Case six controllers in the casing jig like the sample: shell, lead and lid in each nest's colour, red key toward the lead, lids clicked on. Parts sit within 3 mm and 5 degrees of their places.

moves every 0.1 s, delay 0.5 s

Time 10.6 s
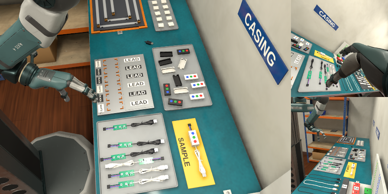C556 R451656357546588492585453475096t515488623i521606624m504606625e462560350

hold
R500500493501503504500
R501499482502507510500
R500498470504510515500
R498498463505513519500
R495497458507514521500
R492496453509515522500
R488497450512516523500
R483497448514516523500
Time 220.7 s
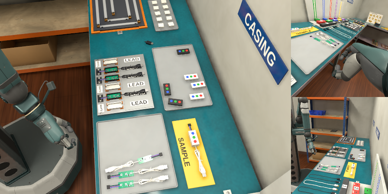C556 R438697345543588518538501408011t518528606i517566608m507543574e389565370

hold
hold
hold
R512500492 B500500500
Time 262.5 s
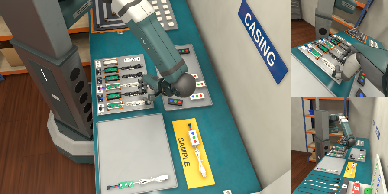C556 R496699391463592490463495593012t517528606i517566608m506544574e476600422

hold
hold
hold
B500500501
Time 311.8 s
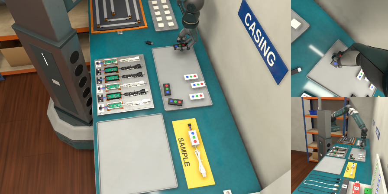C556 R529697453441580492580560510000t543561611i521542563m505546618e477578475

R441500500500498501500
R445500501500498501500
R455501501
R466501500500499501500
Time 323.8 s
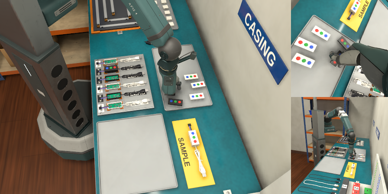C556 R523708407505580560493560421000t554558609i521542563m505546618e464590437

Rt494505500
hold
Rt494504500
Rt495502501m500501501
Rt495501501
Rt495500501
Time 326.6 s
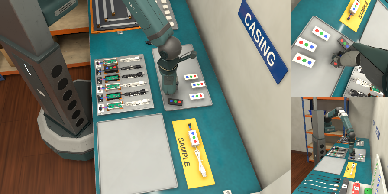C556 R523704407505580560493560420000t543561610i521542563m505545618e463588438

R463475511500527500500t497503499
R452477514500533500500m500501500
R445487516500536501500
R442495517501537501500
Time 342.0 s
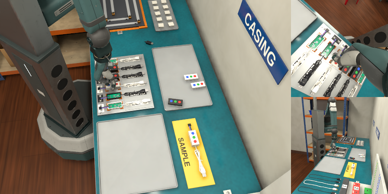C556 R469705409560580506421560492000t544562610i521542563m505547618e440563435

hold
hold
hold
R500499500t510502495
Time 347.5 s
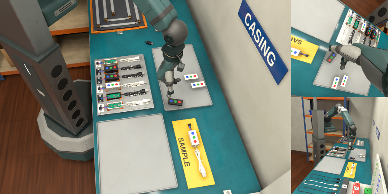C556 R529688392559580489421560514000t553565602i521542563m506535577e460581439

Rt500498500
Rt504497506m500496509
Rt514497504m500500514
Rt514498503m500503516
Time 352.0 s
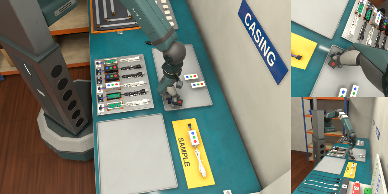C556 R530708391559580489421560514000t548561610i521542563m505544617e465595436

hold
hold
Rt496502500
R501500500t496503499
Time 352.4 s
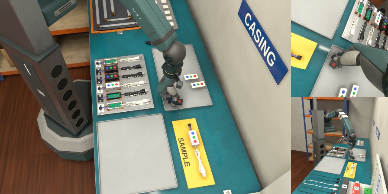C556 R530708391559580489421560514000t544561611i521542563m505545617e465595436

Rt496505499
R500499500t496505498
R500499500
R500498500
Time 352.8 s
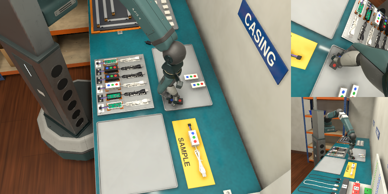C556 R530708391559580489421560514000t543559612i521542563m505545617e465595436

R500496500
R500494500
R500490500
R500488500
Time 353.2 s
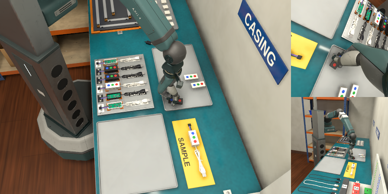C556 R530708391559580489421560514000t542561611i521542563m505546618e465594436

R500492500
hold
hold
R489490504500496500500t496500501
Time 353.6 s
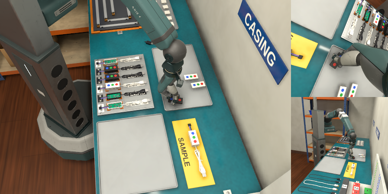C556 R530705391559580489421560514000t542562611i521542563m505547619e465592437

R476481508500492500500t496499501
R461477513500488500500t496498502
R449479517500485500500t497498502
R442487520500483501500t497499501
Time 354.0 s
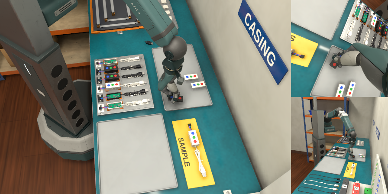C556 R530703391559580489421560514000t542562611i521542563m505547619e464591437

R439496521501483501500t497500500
R440500520501484501500
R444500519500485501500
R453500516500487500500
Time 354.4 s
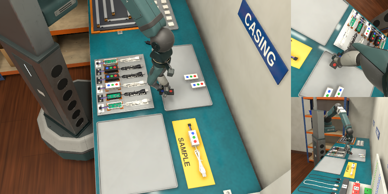C556 R515695396561580499420561500000t542560612i521542563m505546618e455574439

R465500512500490501500
R481500506501495501500
hold
hold
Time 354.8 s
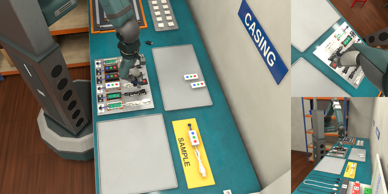C556 R489693406559580514423560481000t543560612i521542563m505546618e443561441

R501500500500500500500
hold
B500500499
B503500489
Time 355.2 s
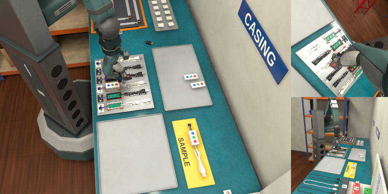C556 R479693409557580519424560474000t543560612i521542563m505546618e439558441

B507500472
R500500500 B511500455
B514499446
B514499447
B511500457
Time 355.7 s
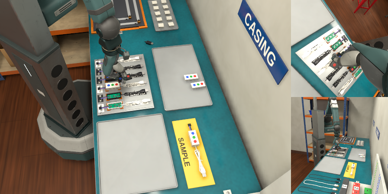C556 R479693409557580519424560475000t543559612i521542563m505546618e439558441

B506500475
hold
R500500500
hold
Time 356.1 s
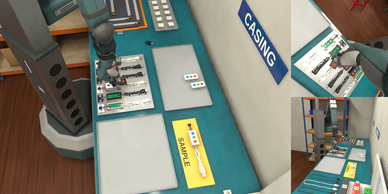C556 R473693401559580511421560486000t543559612i521542563m505546618e437558438

hold
hold
R499510500500502500500
R498519500500503500500
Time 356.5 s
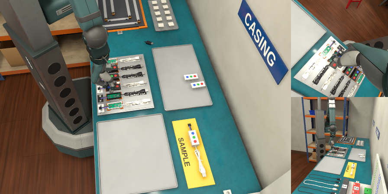C556 R470693397560580507421560491000t543559612i521542563m505546618e437558438

R499523499500504500500
R499520499
R499512501500502500500
hold
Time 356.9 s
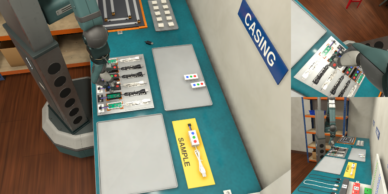C556 R470695398560580507421560491000t543559612i521542563m505546618e437559437

hold
hold
hold
hold
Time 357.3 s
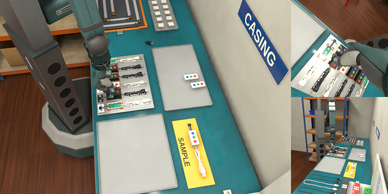C556 R469703397560580505420560494000t543559612i521542563m505546618e440564432

hold
R500502499
R500504499500499500500
R499504499
R499503500
R500502500
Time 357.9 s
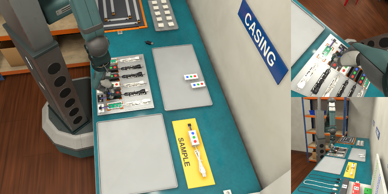C556 R469703397560580504420560495000t543559612i521542563m505546618e440564432

Rm500501501
R501501501
hold
R500501500
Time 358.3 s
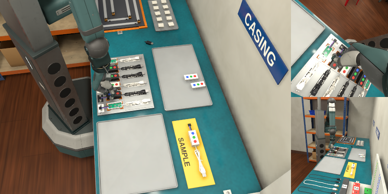C556 R469705397560580505420560494000t543559612i521542563m505545618e440565431

hold
hold
Rt501501499
hold
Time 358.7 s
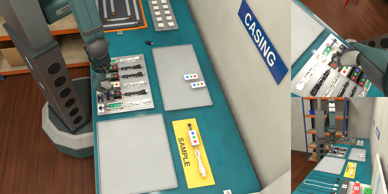C556 R469705397560580505420560494000t543559612i521542563m505545618e440565431

Rt501501499
Rt501500499
Rt501500500m500501500
Rt501500500m500499500
Rt501500500
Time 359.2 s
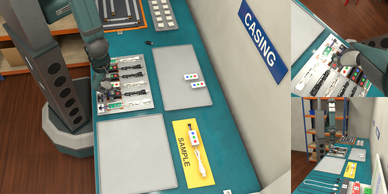C556 R469705397560580505420560494000t544559611i521542563m505545618e440566431

hold
hold
R500499501t506501498
R500498502
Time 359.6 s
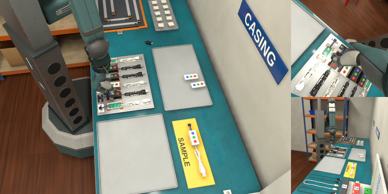C556 R469705397560580505420560494000t546559611i521542563m505545618e440566431

R500493501
R500489500
R500486500
R503484501
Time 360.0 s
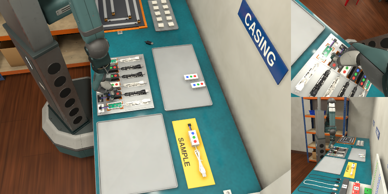C556 R469705397560580505420560494000t549560610i521542563m505544618e440565431

R519483503500499500500
R537483506
R553487508500499500500
R562492508500498500500
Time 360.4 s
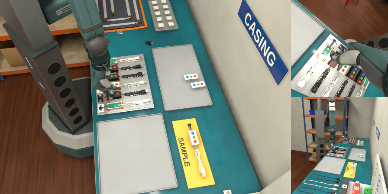C556 R469700397560580505420560494000t552560609i521542563m505544618e439562434

R565497509500498500500
R566499510500498500500
R565500510
R566500509499498499500
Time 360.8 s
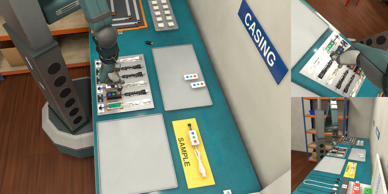C556 R483694400560580505420560493000t552560609i521542563m505544618e444560440

R566500509499498499500
R565502510500498500500
R561509509500498500500
R556517508
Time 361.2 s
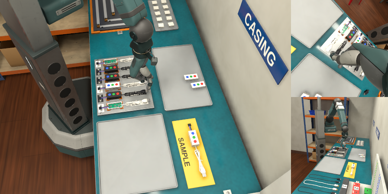C556 R512693404559580507420560491000t552560609i521542563m505544618e457568444

R544522506499499499500
R530522504
R514513501499499499500
R504504500
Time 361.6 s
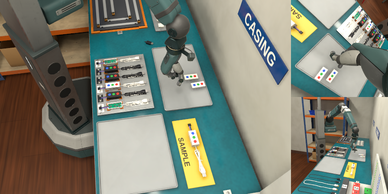C556 R540695409559580509420559489000t552560609i521542563m505544618e471582447

hold
R499500500
Rt498501500m500502500
Rt501500500
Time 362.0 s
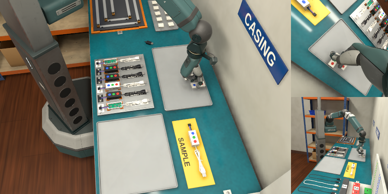C556 R554703411559580510421560488000t552560609i521542563m505544618e478597448

Rt501500500
R500500500
hold
R500500500500500500500
hold
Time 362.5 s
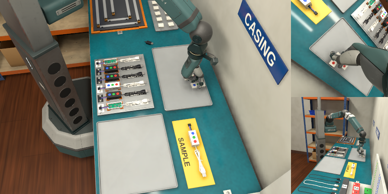C556 R554703411559580510421560487000t551560609i521542563m505545618e478597448

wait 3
R503503501t501497501
R505506502500499500500
R504509502
R501511501
R500510500t500499500
R500508500
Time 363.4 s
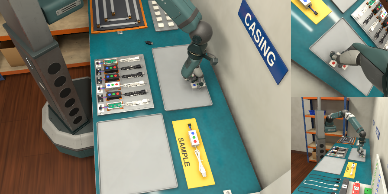C556 R555704411559580510421560487000t553559609i521542563m505546618e478597448

hold
R500502500
hold
hold
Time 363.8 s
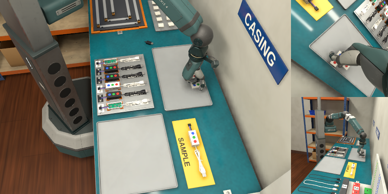C556 R555708412559580510421560487000t554557610i521542563m505546618e480601448

Rt494505500
hold
Rt494504500
Rt495501501
Rt495500501
Rt495500501m500501501
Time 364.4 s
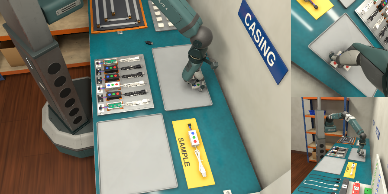C556 R555708412559580510421560487000t553558610i521542563m505544617e480602448

Rt495499501
Rt495499501
hold
Rt496501500
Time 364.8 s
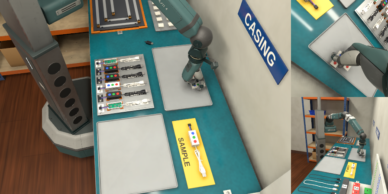C556 R555708412559580510421560487000t546561610i521542563m505544617e480602448

Rt496503499
Rt496505499
Rt496506498
Rt496505498
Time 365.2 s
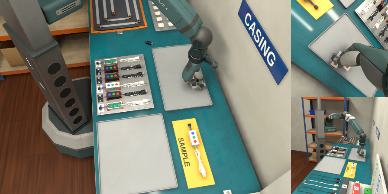C556 R555708412559580510421560487000t543560611i521542563m505544617e480602448

R500501500t497503499
R500500500t497502499
hold
R500499501
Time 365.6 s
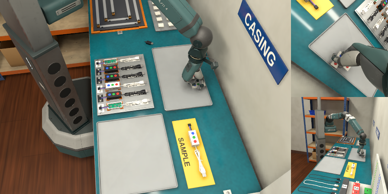C556 R556708412560580510421560487000t543561611i521542563m505545618e480602448

R500498501
R500496500
R500493500
R500490500
R500488500
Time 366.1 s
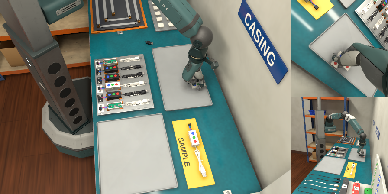C556 R556708412559580510421560487000t543562611i521542563m505545618e480602448

R500492500
hold
hold
R490491497
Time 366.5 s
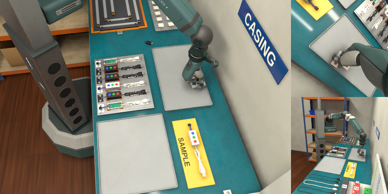C556 R556705412560580510421560487000t543562610i521542563m505546618e479599448

R478481493500501500500
R464476489
R453478486500501500500
R446486484
